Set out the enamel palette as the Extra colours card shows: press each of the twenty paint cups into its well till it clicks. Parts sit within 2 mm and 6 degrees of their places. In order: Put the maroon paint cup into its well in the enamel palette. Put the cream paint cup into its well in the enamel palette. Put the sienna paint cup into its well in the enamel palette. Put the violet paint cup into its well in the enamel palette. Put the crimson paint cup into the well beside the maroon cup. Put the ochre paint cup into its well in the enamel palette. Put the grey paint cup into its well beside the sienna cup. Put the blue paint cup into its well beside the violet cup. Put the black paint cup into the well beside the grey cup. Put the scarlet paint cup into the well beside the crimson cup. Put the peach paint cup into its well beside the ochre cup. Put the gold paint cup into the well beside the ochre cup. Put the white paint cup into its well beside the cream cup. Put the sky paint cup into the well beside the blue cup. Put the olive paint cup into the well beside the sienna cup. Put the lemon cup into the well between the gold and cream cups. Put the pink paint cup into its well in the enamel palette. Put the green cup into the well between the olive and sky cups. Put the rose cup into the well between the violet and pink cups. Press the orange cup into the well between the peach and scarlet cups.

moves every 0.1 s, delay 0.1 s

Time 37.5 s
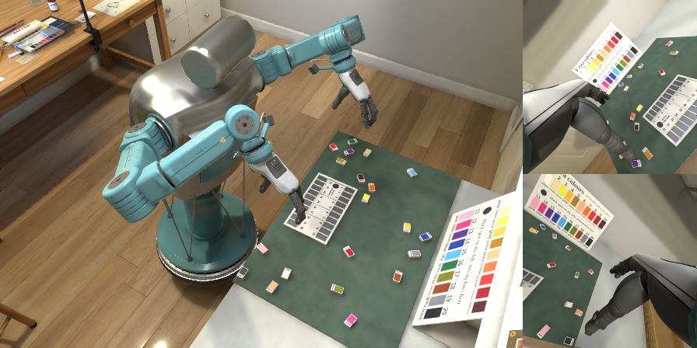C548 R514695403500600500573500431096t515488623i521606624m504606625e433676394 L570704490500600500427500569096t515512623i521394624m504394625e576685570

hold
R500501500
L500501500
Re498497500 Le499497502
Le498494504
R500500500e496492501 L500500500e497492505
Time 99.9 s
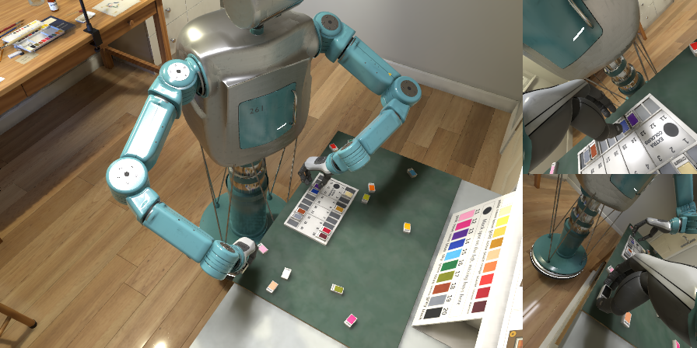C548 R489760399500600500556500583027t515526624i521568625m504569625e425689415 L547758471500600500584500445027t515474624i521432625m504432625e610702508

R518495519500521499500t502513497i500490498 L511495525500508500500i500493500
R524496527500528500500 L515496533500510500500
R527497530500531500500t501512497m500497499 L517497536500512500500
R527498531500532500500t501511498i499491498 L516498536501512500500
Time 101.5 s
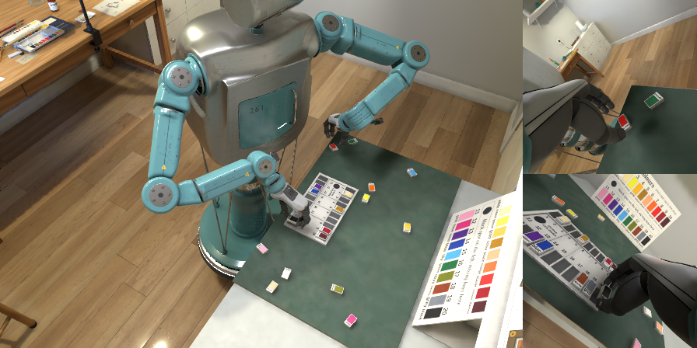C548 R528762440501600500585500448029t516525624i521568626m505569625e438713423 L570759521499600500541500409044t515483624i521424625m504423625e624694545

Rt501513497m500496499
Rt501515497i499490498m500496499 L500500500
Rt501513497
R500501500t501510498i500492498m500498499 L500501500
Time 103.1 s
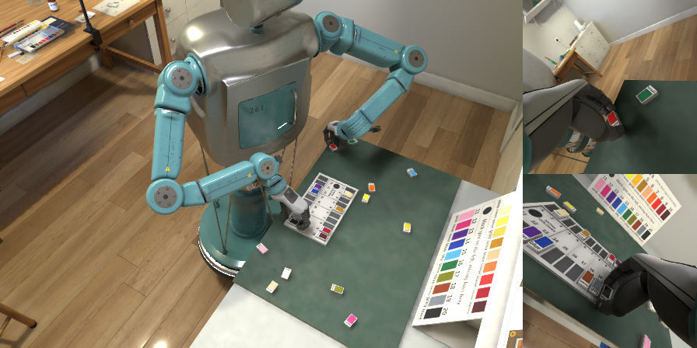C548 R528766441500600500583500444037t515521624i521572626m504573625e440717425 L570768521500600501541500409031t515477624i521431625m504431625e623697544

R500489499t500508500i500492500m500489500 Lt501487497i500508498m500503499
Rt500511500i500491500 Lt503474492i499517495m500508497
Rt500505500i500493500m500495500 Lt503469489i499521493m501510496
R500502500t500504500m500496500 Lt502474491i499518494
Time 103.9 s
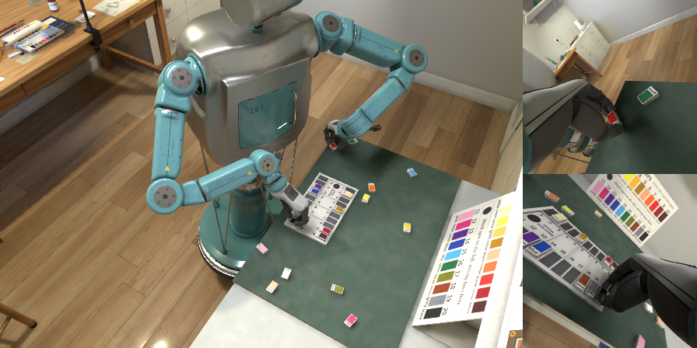C548 R528763440500600500583500444012t515534623i521559625m504562625e440716424 L570767521500600501541500409026t515474624i520433625m504432625e623697544

R500513500m500502501 L500490500t501490498i500508498m500504499
R499515500t500499500i500501500m500501501 L500490500t500492498i500506498m500503499
R498516500t500507498i500496498m500499500 L500491499t500494499i500505499
R498513500t501509497i500494498m500498500 L501493499t500495499i500504499m500502499
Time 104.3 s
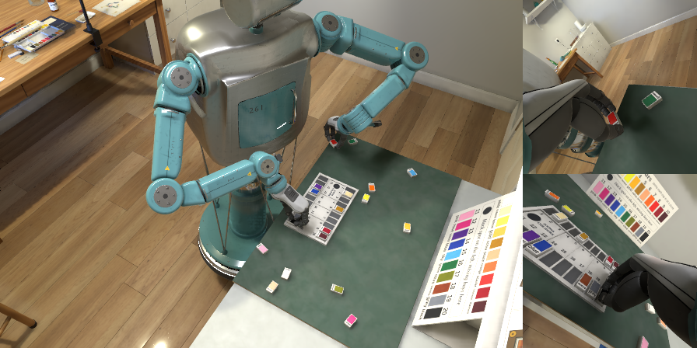C548 R529765440501600499583499444007t516536622i521557624m504559623e440716424 L570762522501600500541500409028t515475624i521433625m504432625e623695545

R498495500t500505499i500498499m500501500 L501494499t501493498i500505499
R498477499t500496502i500507502m500505502 L501496499t501490498i500506499m500503499
R500475499t499487503i500512503m500508502 Lt501489498
R499488501t499487503i500511502 Lt501485497i499509498m500505499
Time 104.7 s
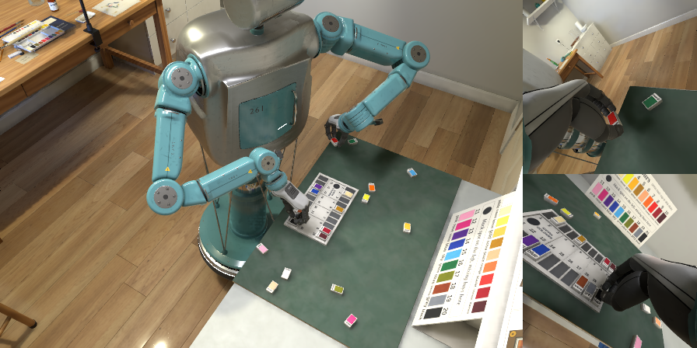C548 R528759440500600500583500444006t516538622i521558624m504561624e441715423 L571760521500600501541500409028t515475624i521433625m504432625e624694545

Li499510497
Lt501486497m500506499
Lt501489498i500508498m500504499
R500499499500499500500t500495500i500504500m500505500 L499499498499497500500t501492498i500505499m500503499
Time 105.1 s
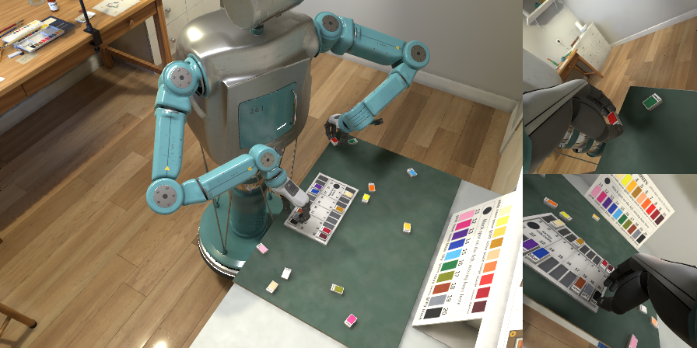C548 R528758440500600500583500444024t515528624i521566625m504566625e441714423 L571760521500600501541500409027t515475624i521433625m504433625e624694545

R499498496500497500500t500490500i500510500m500510500 L498497493499492501500t501494498i500504499m500502499
R497497490500492500500m500510500 L498495485500482501500t500495499i500503499
R495497484500487500500 L496494475500469500500t500496500i500503500
R493497480500484500500e479476490 L495494469500460500500t500492498i500505499
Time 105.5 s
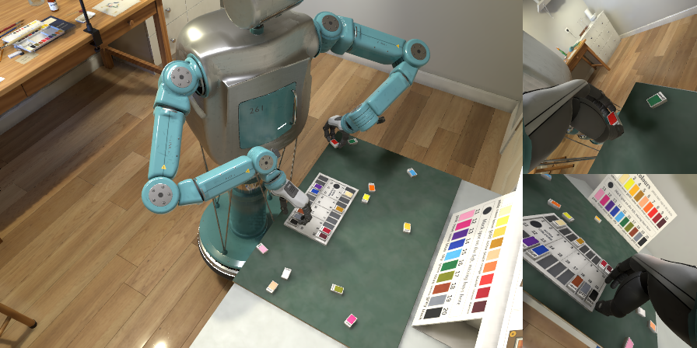C548 R527757439500600500586500449039t515520624i521574625m504574625e439712422 L570759518500600500552500415028t515476624i521433625m504432625e624693546

R493497478500483500500 L494495466500457500500t501487497i500508498m500504499
R493497478500482500500 L494496465500456500500t501488497i500507498
R492498478501482500500 L494497464500455500500t501491498i500506498m500503499
R492499478501482500500 L494497464499455500500i500505499e501496508
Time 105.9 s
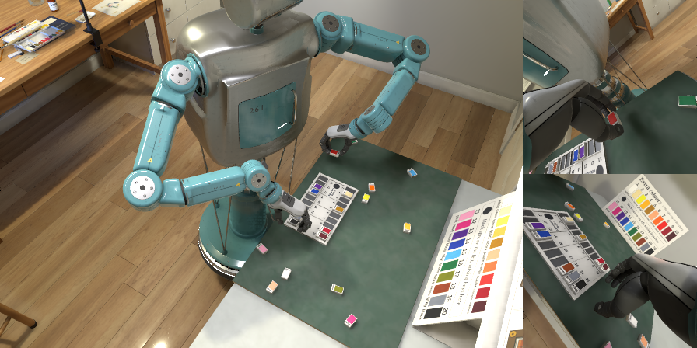C548 R524756429500600500597500474044t515518624i521576625m504577625e431703418 L567757503500600501594500467027t515475624i521433625m504433625e624692549

R493499478500482500500 L494498465499455500500e501496507
R493499478500482500500 L494499465499455500500t500490498i500506499e500499505
R493499477500482500500 L494499465499455501500
R492500477500482500500 L493499465499456501500
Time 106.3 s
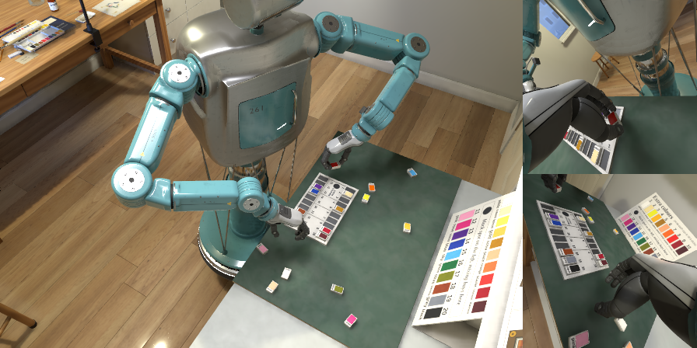C548 R521755420500600500600500500044t515518624i521576625m504577625e426695416 L564756488501600501595499531028t515475624i522433625m504432625e625691551

R492501478500482500500 L493501465499456500500t501491498
R493501478500482500500 L492501465499456500500
R493501478500482500500 L492501465499455500500t501492499i499505499
R493502478500482500500 L493501464499455500500
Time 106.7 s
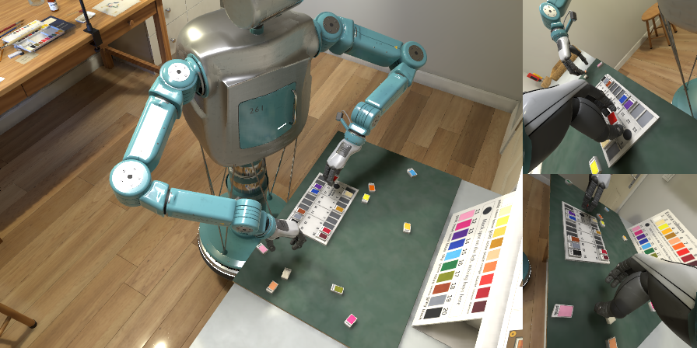C548 R517756410500600500597500526044t515518624i521576625m504577625e426692415 L561756473500600501558499581028t515475624i522433625m504432625e623697547

R493502478500481500500 L493502463499454499500
R493503479500481500500 L493503463499454499500t500493499
R493503478500482500500e517501497 L494503463499455499500t500495499i500504499m500502500
R493503478499482500500e520500496 L494504464499455499500t500496499i500503499m500501500
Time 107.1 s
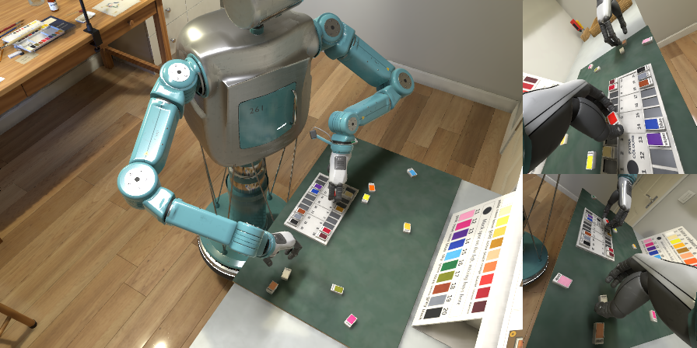C548 R514757401500600501586500550044t515518624i521576625m504577625e431693414 L558757458499600501496499600028t515476625i521433626m504432625e614713534

R493503478499482500500e523500496 L493505464499455499500t500497499i500502499
R493505478499482501500 L493506465499455499500i500501500
R493505478500483501500 L493506466500456499500t500495499i500502499e448515454
R494505483500485500500 L494507472500463499500t500492498i500505499m500503499
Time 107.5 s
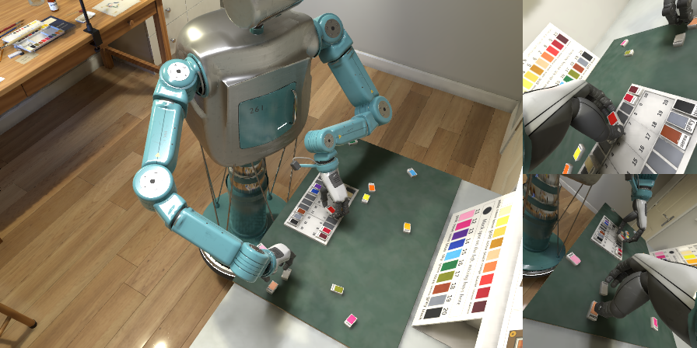C548 R511758392500600500571500571044t515518624i521576625m504577625e440693413 L556760443499600500437499578029t515476624i521432625m504432625e595725516

R496504488499490500500 L496506480500475498500t501489498i500507499m501504499
R498503494499495500500 L497504490500486499500t501487497i500508498
L499502496t501487497i500509498m500505498
R500501499500499501500 L500501499t501489498i499508498
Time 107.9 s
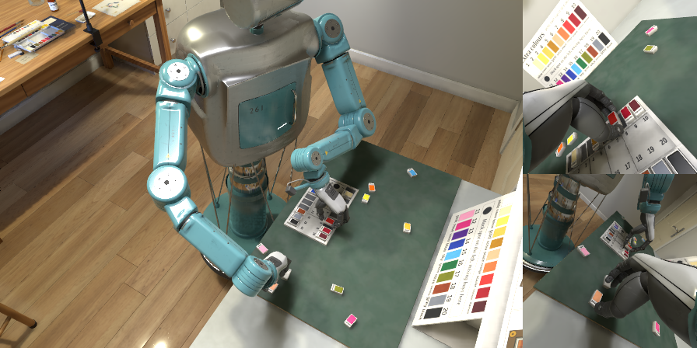C548 R510760387501600500561499579044t515518624i521576625m504577625e448694412 L554762436499600500415499553027t515475624i521433625m504432625e580727504

L500500500499500499500t501490498i499506498m500504498
R500500500 Lt501491498m500503499
Lt500492499i500505499
R500501500 L500501500t500491498
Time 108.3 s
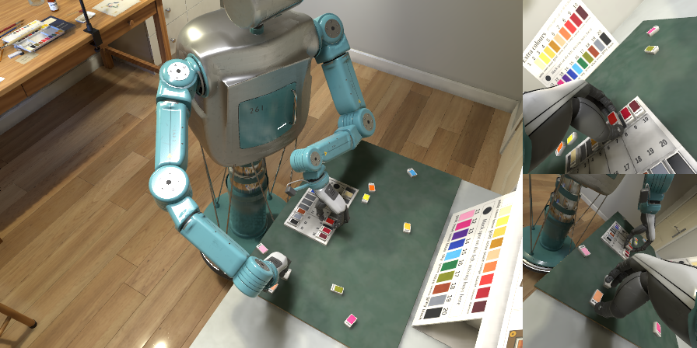C548 R510760387500600500560500580044t515518624i521576625m504577625e449694412 L554762436500600499415500553028t515476624i521433625m504433625e580727504

R500506500 L501504499t500489498i500506499
R500512500 L502508498501501500500t501490498
R500514500 L501509499t501492499i500505499
R500513500 L500508500t500495499i500503499m500502500
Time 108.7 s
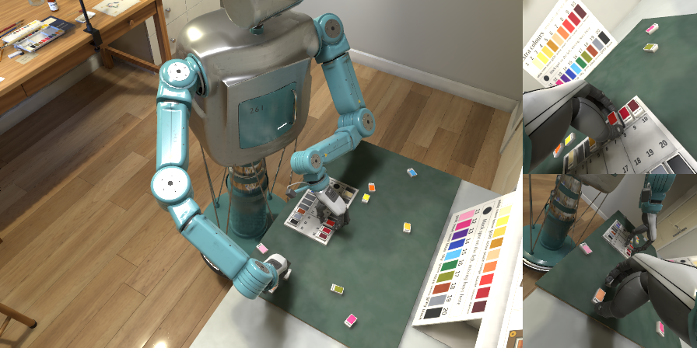C548 R510763387500600500560500580044t515518624i521576625m504577625e450695413 L555764435500600500416500554028t515476624i521433625m504433625e580728505

R499510500 L500506500t500498500i500501500m500501500
R500508500t500504500i500498500m500497500 Lt499500500i500499500m500499500
R500506500t500506500i500496500m500495500 L500502500t500501500i500499500m500499500
R500504500i500496500m500495500 Lt500501500i500498500m500498500
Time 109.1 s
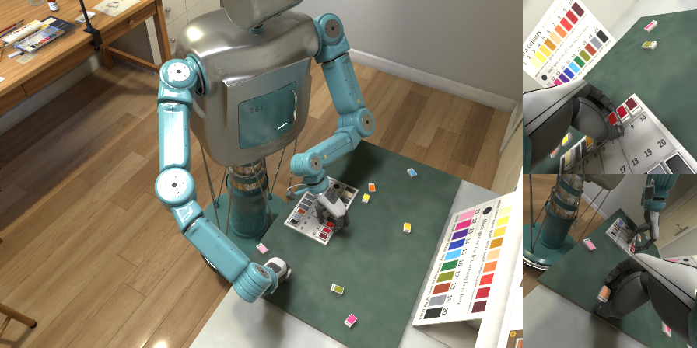C548 R509767387500600500560500580041t515519624i521576625m504575625e452697414 L555766435500600500416500554030t515477625i521433625m504432625e580728505

Rt500505500i500496500m500495500 Lt500502500i500497500m500497500
Ri500496500m500495500 L500500500t500504500i500492500m500494500
Ri500496500 L500492500i500491500m500493500
Rt501506499 L500485500t500495499i500502500m500502500
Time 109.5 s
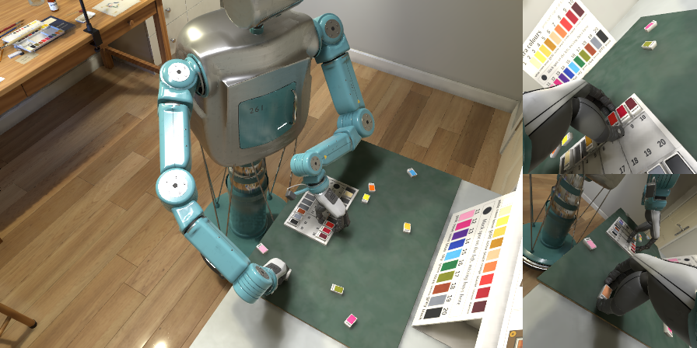C548 R509768387500600500560500580031t515524625i521570625m504569625e452698414 L555766436500600500416500554037t515480625i521428625m504428625e580728505

Rt502519495i500490498m500495498 L500488500t500493500i500511500m500509500
Rt503529490i500484495m500492497 L500496501t500488500m500512500
Rt502523493i500486496 L500501501t501495500i500501500m500501500
Rt501519494i499487496 Lt502482495i500508497m501504498
